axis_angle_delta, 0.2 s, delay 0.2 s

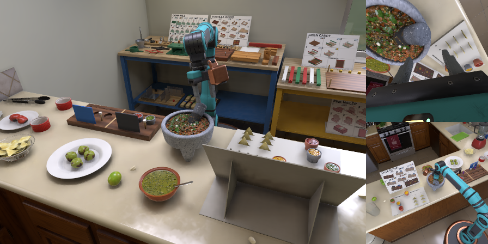R 522 354 223, 7 29 -96, -97 23 0, 66. Base. Camera 1301 983 738, -60 -59 -54, -68 73 -5

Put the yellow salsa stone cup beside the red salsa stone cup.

position: -4.0 11.7 -2.0; rotation: 0.98 0.13 0.15 0.5
base: 0.0 0.0 0.0
